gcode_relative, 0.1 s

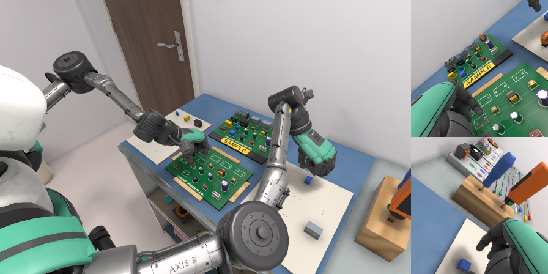R 669 -345 81, 0 -1 -100, 0 -100 1, 21, tips 15 21 124, 15 71 125, 7 44 74, -10 40 66, -21 39 59. L 494 -63 81, 3 -2 -100, -100 2 -3, 17, tips 15 -24 124, 15 -70 126, 6 -44 74, -10 -40 66, -22 -39 59. Base. Camera 216 -425 551, 51 57 -64, 69 -72 -10

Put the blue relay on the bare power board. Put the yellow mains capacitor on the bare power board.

T1 G91 G1 X0.0 Y-0.1 Z-2.1 A0.0 B0.0 C0.0 S21.3
T2 G91 G1 X11.6 Y17.2 Z3.0 A0.1 B0.2 C-6.0 S18.5
